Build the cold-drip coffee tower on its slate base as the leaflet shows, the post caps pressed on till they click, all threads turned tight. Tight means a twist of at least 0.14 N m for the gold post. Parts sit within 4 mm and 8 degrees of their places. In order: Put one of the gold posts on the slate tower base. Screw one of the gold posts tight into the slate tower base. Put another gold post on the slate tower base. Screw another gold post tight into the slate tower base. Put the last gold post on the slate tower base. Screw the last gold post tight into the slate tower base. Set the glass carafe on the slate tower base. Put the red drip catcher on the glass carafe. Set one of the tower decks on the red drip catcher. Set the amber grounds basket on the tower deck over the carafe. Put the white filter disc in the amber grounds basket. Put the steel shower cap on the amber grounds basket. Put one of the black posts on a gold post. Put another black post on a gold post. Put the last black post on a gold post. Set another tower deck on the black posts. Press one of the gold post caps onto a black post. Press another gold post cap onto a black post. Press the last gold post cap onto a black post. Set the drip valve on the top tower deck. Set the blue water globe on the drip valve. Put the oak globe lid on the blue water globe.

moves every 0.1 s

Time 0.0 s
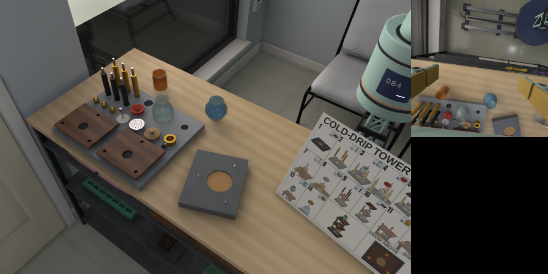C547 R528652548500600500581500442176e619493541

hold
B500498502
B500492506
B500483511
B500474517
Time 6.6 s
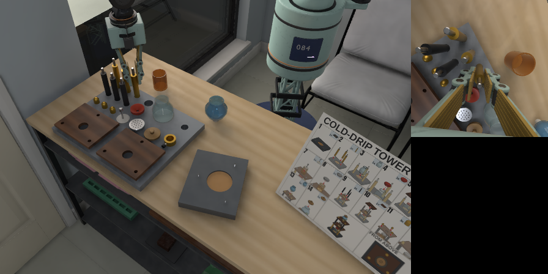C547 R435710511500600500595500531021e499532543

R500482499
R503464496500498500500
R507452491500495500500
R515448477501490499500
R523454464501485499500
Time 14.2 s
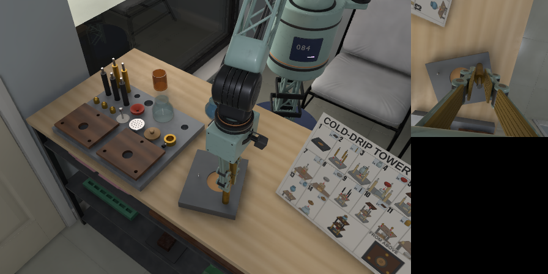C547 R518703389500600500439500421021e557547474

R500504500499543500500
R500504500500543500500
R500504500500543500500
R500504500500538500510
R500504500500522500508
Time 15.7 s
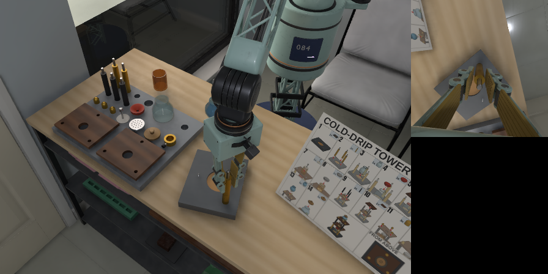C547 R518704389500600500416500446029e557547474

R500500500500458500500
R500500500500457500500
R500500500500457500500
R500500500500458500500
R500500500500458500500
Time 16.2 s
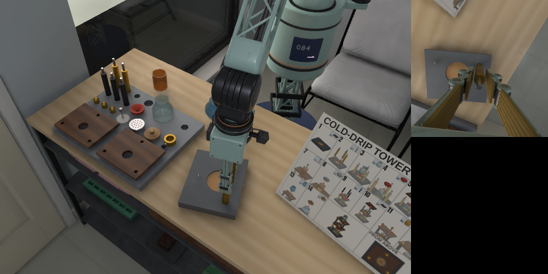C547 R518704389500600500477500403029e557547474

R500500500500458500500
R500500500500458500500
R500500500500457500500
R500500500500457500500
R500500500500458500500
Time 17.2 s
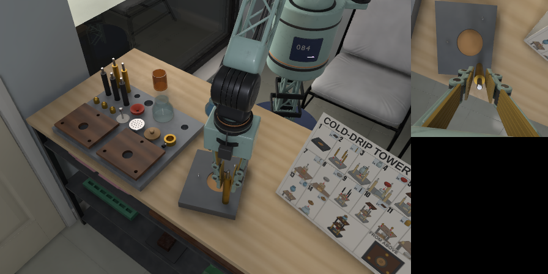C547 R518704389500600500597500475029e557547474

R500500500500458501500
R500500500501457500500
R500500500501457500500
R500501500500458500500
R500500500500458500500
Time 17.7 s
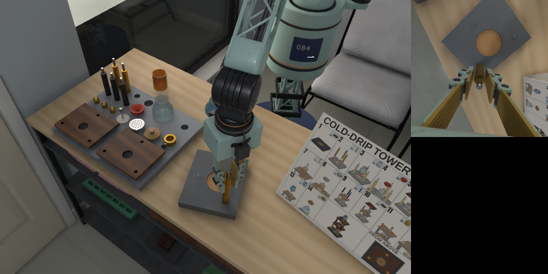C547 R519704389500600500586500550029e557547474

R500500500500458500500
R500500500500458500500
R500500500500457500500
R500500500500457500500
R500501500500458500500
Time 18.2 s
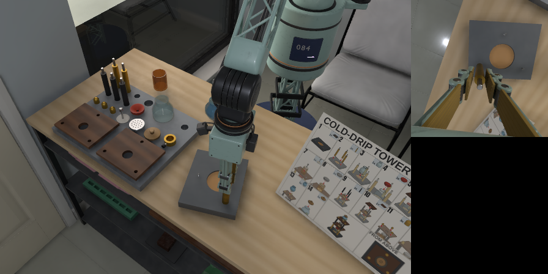C547 R518704389500600500526500596029e557547474

R500500500500458500500
R500499500500458500500
R500500500500458500500
R500500500500458500500
R500500500500463500500
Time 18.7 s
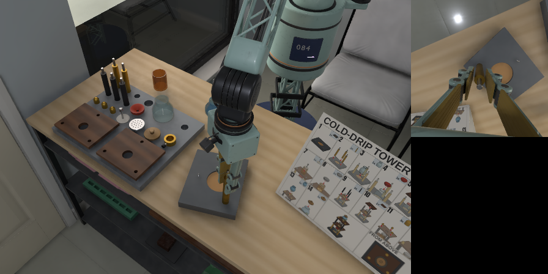C547 R518704389500600500452500588029e557547474

R500500500500478500500
hold
hold
R500500500500500500471
R500500500500500500500
hold
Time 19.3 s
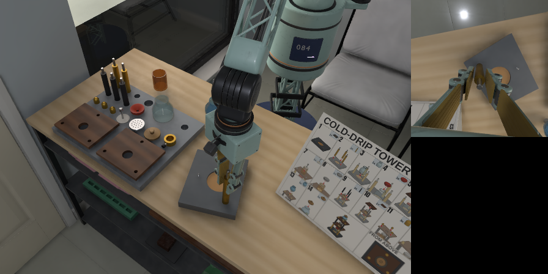C547 R518704389500600500441500581029e557547474

hold
hold
hold
R500500500500505500500
R500500500500521500500
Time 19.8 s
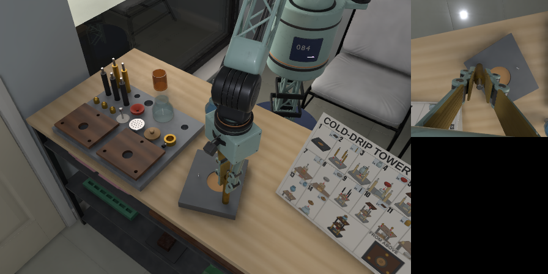C547 R518704389500600500444500583021e557547474

R500500500500535500500
R500500500500542500500
R500500500500542500500
R500500500500542500500
R500500500500542500500
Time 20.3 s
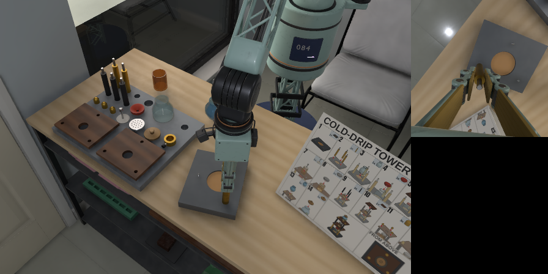C547 R518704389500600500511500599021e557547474

R500500500500543500500
R500500500500543500500
R500500500500542500500
R500500500500542500500
R500500500500542500500
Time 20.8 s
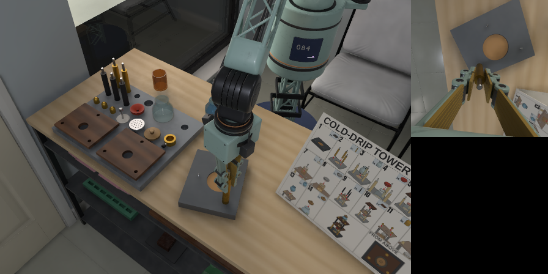C547 R518704389500600500578500563021e557547473

R500500500500542500500
R500500500500542500500
R500500500499543500500
R500500500499543500500
R500500500500542500500
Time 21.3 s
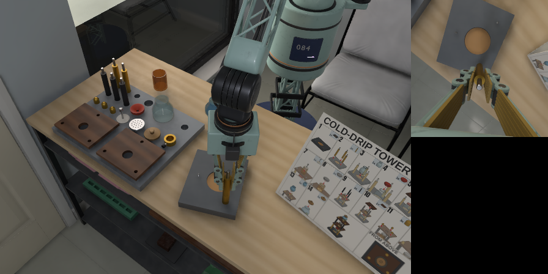C547 R518704389500600500600500491021e557547474

R500500499500542500500
R500500499500542500500
R500500500500543500500
R500500500500542500500
R500500500500542500500
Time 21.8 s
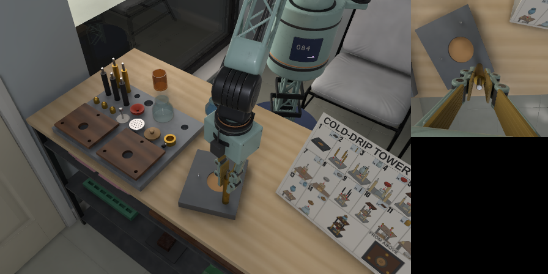C547 R519704389500600500565500424021e557547474

R500500500500542500500
R500500500500543500500
R500500500500543500500
R500500500500543500500
R500500500500542500500
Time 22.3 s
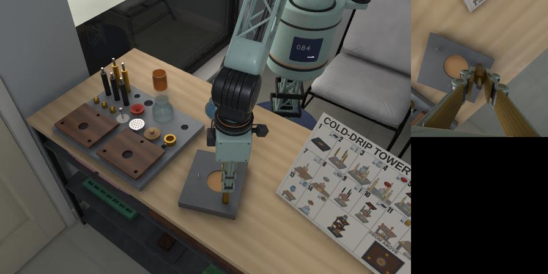C547 R519704389500600500493500400021e557547473

R500500500500542500500
R500500500500542500500
R500500500500542500500
R500500500500543500500
R500500500499543500500
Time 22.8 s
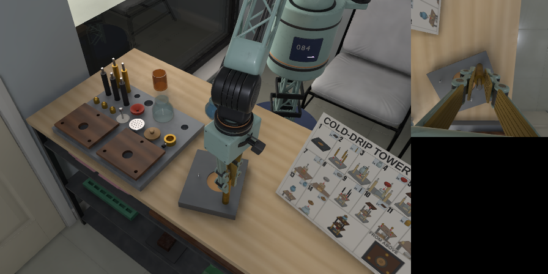C547 R518704389500600500425500434021e557548473

R500500500500542500500
R500500500500542500500
R500500500500535500510
R500500500500519500508
hold
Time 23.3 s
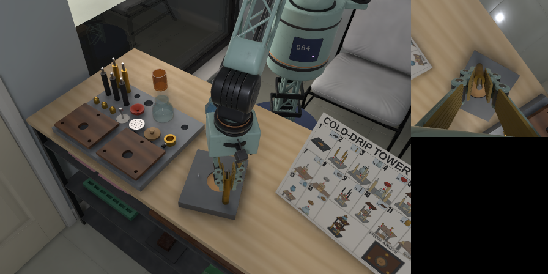C547 R518704389500600500400500491027e557548473

hold
hold
hold
hold
hold
hold
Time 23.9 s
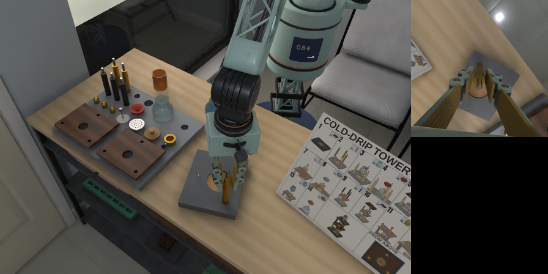C547 R518704389500600500400500490029e557548473

R500500500500483500500
R500500500500465500500
R500500500500457500500
R500500500500457500500
R500500500500458500500
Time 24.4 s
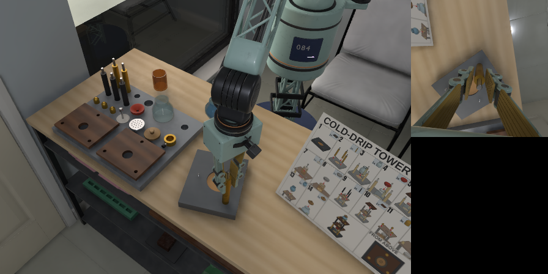C547 R518704389500600500420500439029e557548473

R500500500500458500500
R500500500500458500500
R500500500500457500500
R500500500500457500500
R500500500500458500500
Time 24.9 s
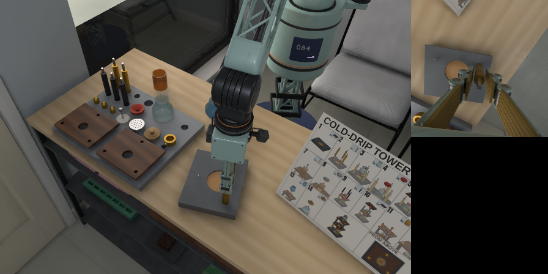C547 R518704389500600500486500401029e557547473

R500500500500458500500
R500500500500458500500
R500500500500457500500
R500500500500458500500
R500500500500458500500
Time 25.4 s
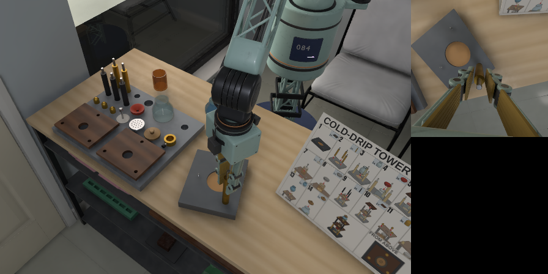C547 R518704388500600500559500419029e557547474

R500500500500458500500
R500500500500457500500
R500500500500458500500
R500500500500458500500
R500500500500458500500
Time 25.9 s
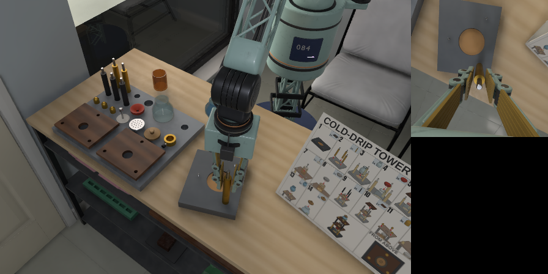C547 R518704389500600500599500483029e557547474

R500500500500458500500
R500500500500458501500
R500500500500457501500
R500500500500457500500
R500500500500458500500
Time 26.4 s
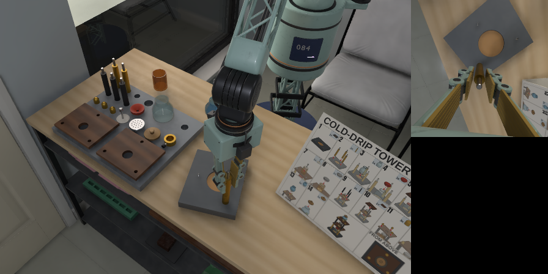C547 R519704388500600500582500557029e557547474

R500500500500458500500
R500499500500458500500
R499500500500458500500
R500500500500458500500
R501500500500458500500
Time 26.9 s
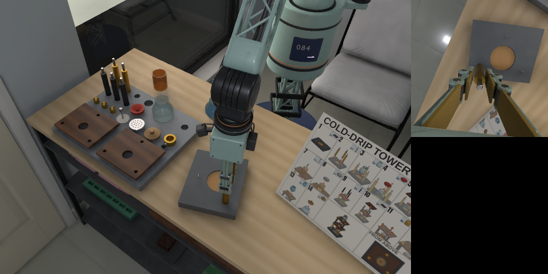C547 R518704389500600500519500598029e557547474

R500500500500457500500
R500500500500457500500
R500500500500458500500
R500500500500463500500
R500500500500478500500
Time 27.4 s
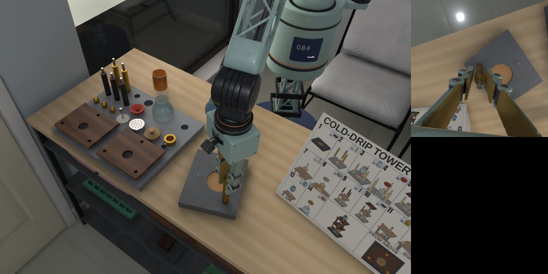C547 R518704388500600500447500585029e557547474

hold
hold
R500500500500501500471
hold
hold
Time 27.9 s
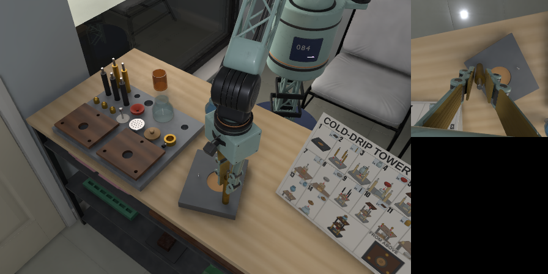C547 R518704389500600500442500581022e557547474

R500500500
hold
hold
R500500500500505500500
R500500500500520500500
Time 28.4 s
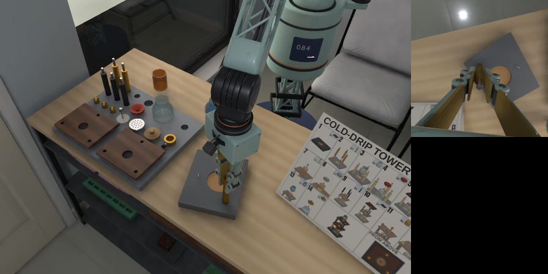C547 R518704389500600500447500585021e557547474

R500500500500535500500
R500500500500542500500
R500500500500542500500
R500500500500542500500
R500500500500542500500
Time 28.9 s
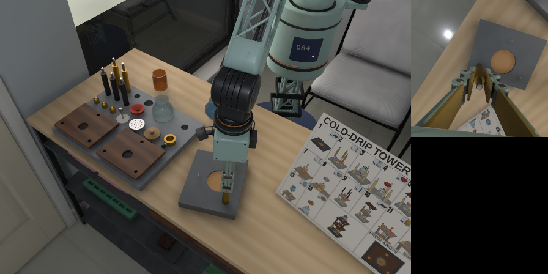C547 R518704389500600500519500598021e557547474

R500500500500543500500
R500500500500542500500
R500500500500542500500
R500500500500542500500
R500500500500543500500
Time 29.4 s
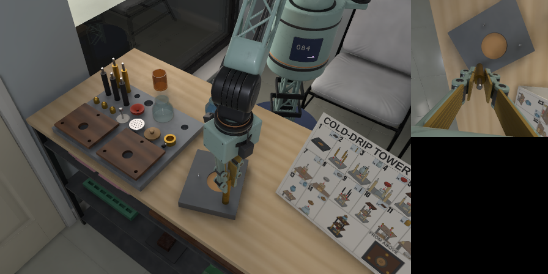C547 R518704389500600500582500557021e557547474

R500500500500543500500
R500500500500542500500
R500500500500542500500
R500500500500542500500
R500500500500543500500
